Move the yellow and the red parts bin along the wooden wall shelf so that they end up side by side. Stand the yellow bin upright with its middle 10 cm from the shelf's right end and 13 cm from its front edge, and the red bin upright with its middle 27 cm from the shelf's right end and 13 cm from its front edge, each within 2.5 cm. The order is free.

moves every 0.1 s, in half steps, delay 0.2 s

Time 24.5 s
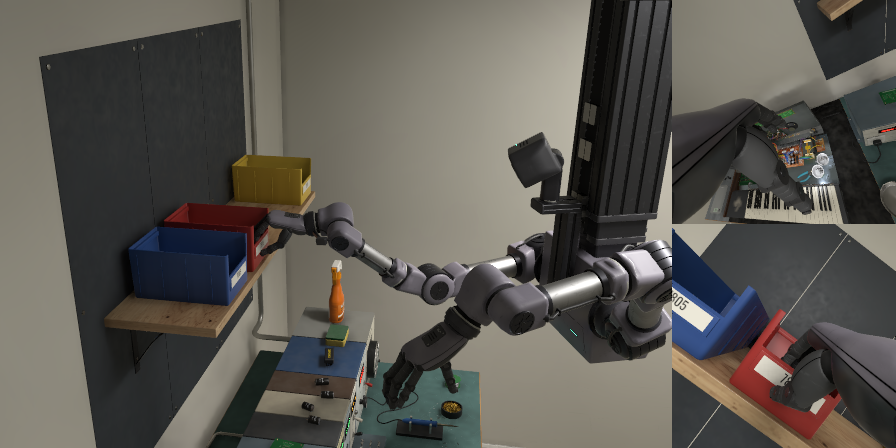C520 R448667653432573502427432502008t515529624i521555625m505549624r489549622l470554609e562696660 L537674504500600500598500518096t515512623i526395624m505394625r484394622l460398603e639625522

R503482501t503527490i499486495m500494498l500496499
R504470500i499488496m500494497l500498500
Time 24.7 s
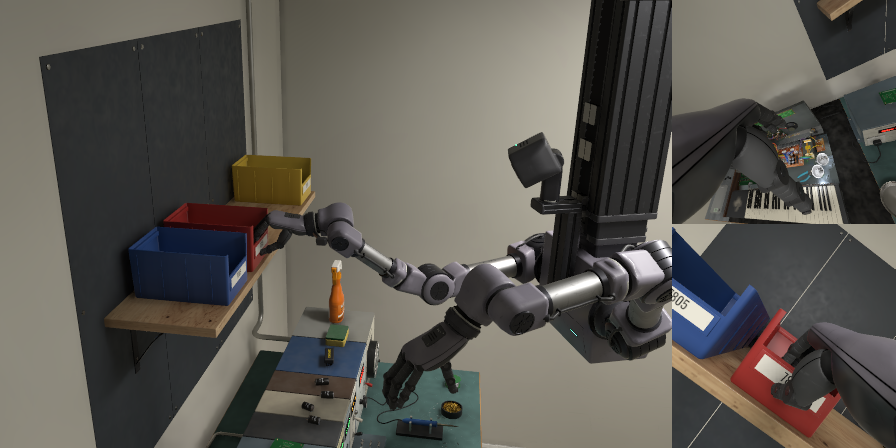C520 R448667653432573502427432502004t515531624i521553624m505547624r489548622l471554609e562696660 L536674504500600500598500518096t515512623i526395624m505394625r484394622l460398603e639625522

R504466500m500494497
R504476500l500498499
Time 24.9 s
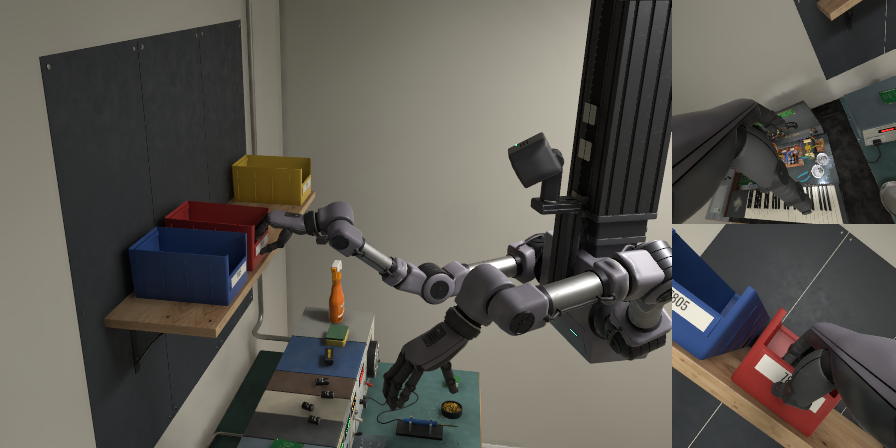C520 R448665653432574502426432502003t515531624i521553624m505546624r489548622l471553609e562694660 L537675504500600500598500518096t515512623i526395624m505394625r484394622l460398603e639625522

hold
R500494500500500504500
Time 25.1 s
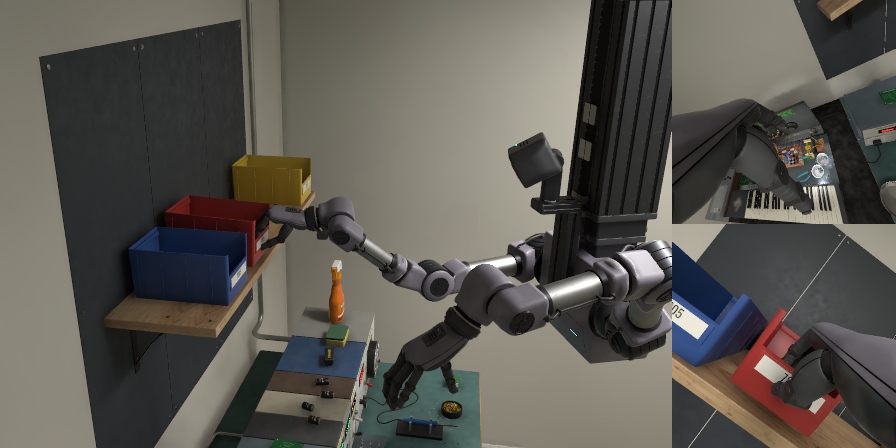C520 R449662653432573502427432502003t515531624i521552624m505546624r489548622l471552609e562692660 L537674504500600500598500518096t515512623i526395624m505394625r484394622l460398603e639625522

Rl499500500
R500498500
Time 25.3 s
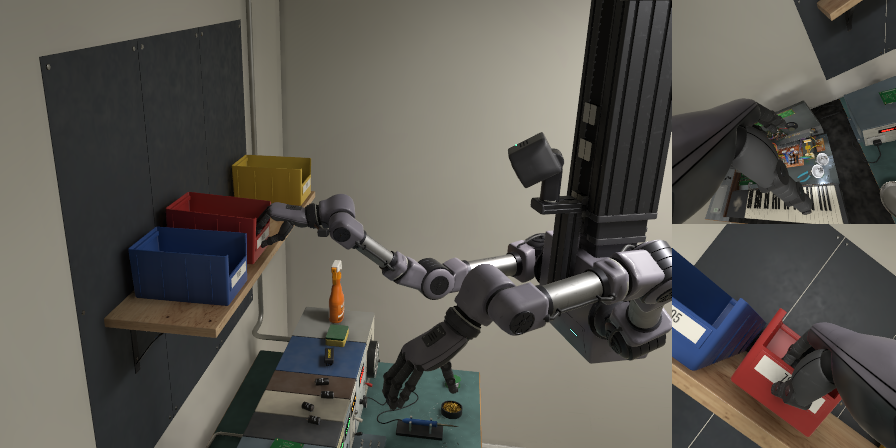C520 R449661653432573502427432502003t515531624i521552624m505546624r489548622l471552608e562692660 L537674504500600500598500518096t515512623i526395624m505394625r484394622l460398603e639625522

R502498504502500504500
R505498529
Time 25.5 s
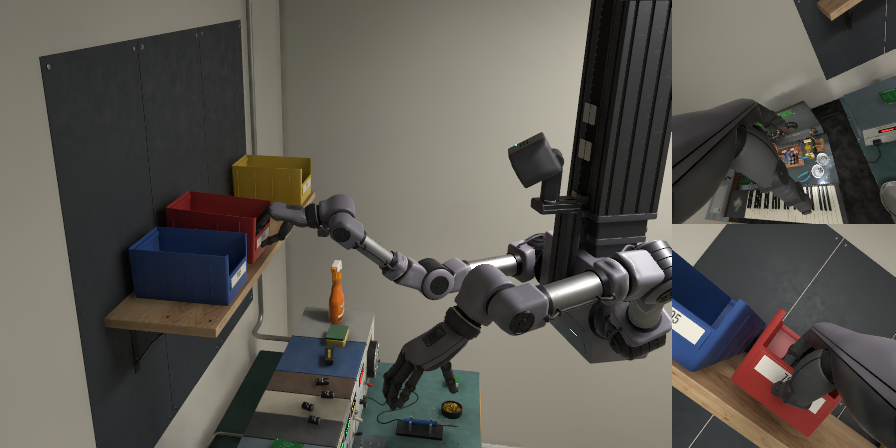C520 R449661653432573502427432502002t515531624i521552624m505546624r489548622l471552609e562692660 L537674504500600500598500518096t515512623i526395624m505394625r484394622l460398603e639625522

R510498560
R516496592501500502500
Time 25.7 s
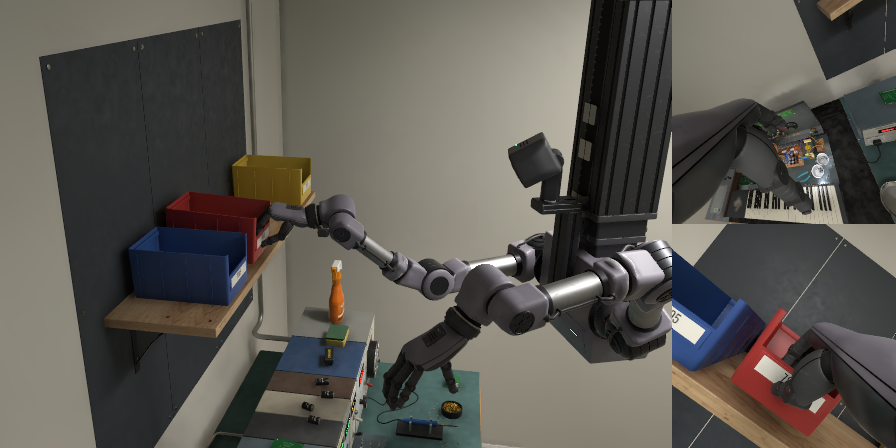C520 R449661653431573502427431502003t515531624i521552624m505546624r489548622l471553609e562694661 L537674504500600500598500518096t515512623i526395624m505394625r484394622l460398603e639625522

R519498606500498500500
R518496611500498500500
